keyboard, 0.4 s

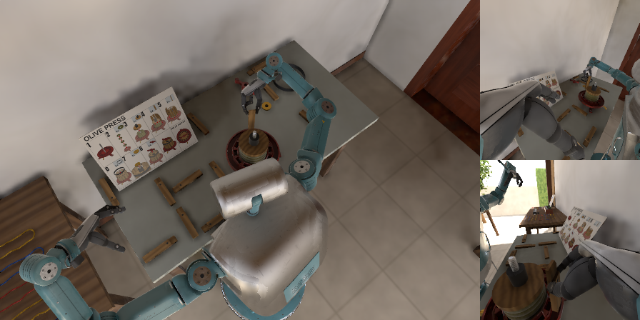R 61 1149 782, 6 75 -66, -100 0 -10, 13, tips 15 27 124, 15 65 125, 6 45 63. L -335 942 230, 70 71 12, 16 0 -99, 96, tips 15 12 123, 21 -106 124, 4 -106 125. Base. Camera 2107, 1 90 43, 100 -1 0

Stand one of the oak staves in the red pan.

R> f12 s19 x13
